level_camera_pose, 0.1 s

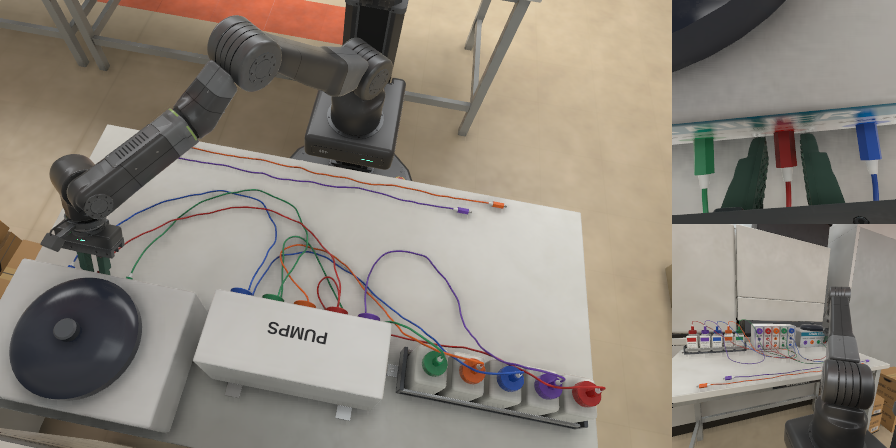R -437 919 349, -9 88 -46, -98 0 19, 24. Base. Camera 972, 5 89 46, 100 -6 0
R391730337491588454402500519024 B500500500

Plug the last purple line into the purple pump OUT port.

R391730338491588454402500519024
